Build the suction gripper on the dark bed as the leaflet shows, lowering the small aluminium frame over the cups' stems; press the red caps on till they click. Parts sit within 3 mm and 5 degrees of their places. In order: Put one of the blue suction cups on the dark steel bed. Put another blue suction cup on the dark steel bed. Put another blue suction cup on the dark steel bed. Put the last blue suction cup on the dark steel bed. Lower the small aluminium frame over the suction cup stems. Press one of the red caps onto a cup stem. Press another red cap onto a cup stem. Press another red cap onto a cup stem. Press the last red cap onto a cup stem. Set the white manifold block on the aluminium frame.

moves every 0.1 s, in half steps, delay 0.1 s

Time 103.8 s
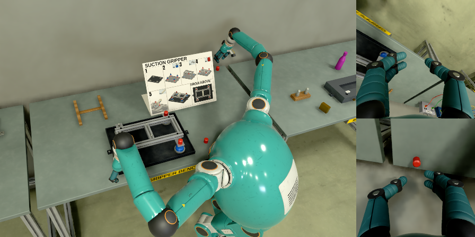C546 R589794671482595525419500441035t500473646i512525647m488526647e630736588 L458765419489599508443500418038t500528645i512473647m488473647e501728353

hold
hold
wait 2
R500510500
R499522498
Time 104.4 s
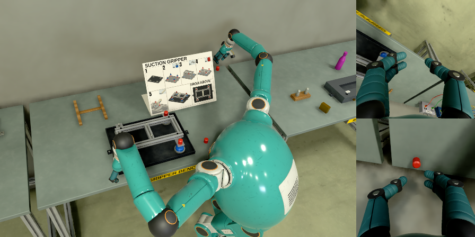C546 R588795671482595525419500441035t500473646i512525647m488526647e630736588 L458765419489599508443500418038t500528645i512473647m488473647e501727353

R499536498
R499544498t500505500i500495500m500495500
R499546498
R498544501501500502500t500505500i500495500m500495500
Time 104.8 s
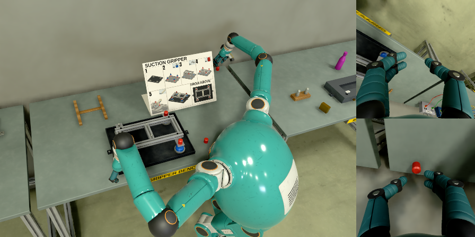C546 R588803671482595525419500441031t500475646i512524647m488524647e630738589 L458765419489599508443500418038t500528645i512473647m488473647e501728353

R498534501t500505500i500494500m500494500
R500520500t500505500i500494500m500495500
R500508500t500505500i500494500m500494500
Rt500505500i500494500m500494500
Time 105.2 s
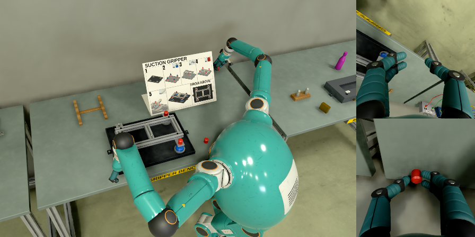C546 R588809671481595525419500441019t500481646i512517647m488518647e630740589 L458765419489599508443500418038t500528645i512473647m488473647e501728353

R500500500t500501500i500494500m500494500
Rt500507497i500495498m500495498
Rt500519491i500486494m500486494
Rt500531483i500478489m500479489
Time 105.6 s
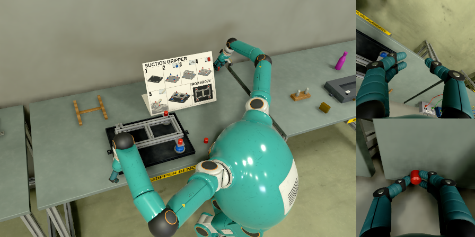C546 R588809671481595525419500441014t500483645i512514647m488514647e630740589 L458765419489599508443500418038t500528645i512473647m488473647e501728353

Rt500532481i500476487m500476487
Rt500531482i500475487m500475487
Rt500530483
hold
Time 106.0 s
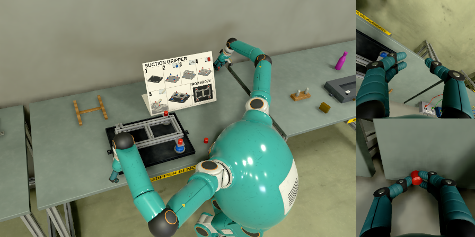C546 R588809671481595525419500441011t500486644i512513646m488514646e630740589 L458765419489599508443500418038t500528645i512473647m488473647e501728353

R500498500
R500486500e499492498
R500470500e500484496
R499442498
R502420499
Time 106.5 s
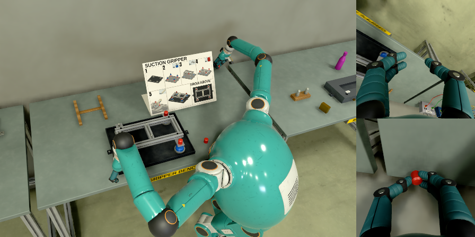C546 R588802671481595525419500441011t500486644i512513646m488514646e630737589 L458765419489599508443500418038t500528645i512473647m488473647e501727353

R502406499
R502402499
R500414500
R499432498
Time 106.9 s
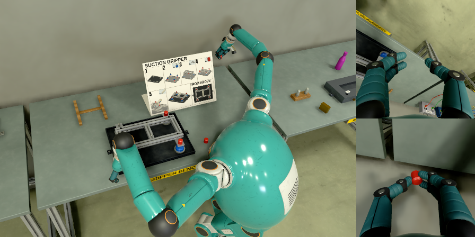C546 R588782671481595525419500441011t500486644i512513646m488514646e630733588 L458765419489599508443500418038t500528645i512473647m488473647e501727353

R500454500
R500474500
R498488501
R500496500
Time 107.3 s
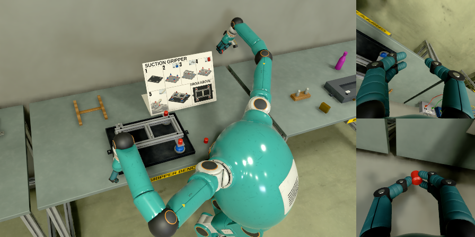C546 R588775671481595525419500441011t500486644i512513646m488514646e628732588 L458765419489599508443500418038t500528645i512473647m488473647e501727353

hold
hold
hold
B500502499
B500505498
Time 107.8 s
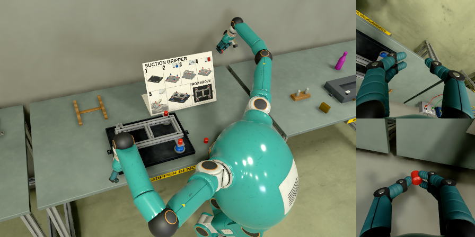C546 R588775670481595525419500441011t500486644i512513646m488514646e628732587 L458765419489599508443500418038t500528645i512473647m488473647e501727353

B500508496
B500511495
B500515494
Rt500529484 B500518492
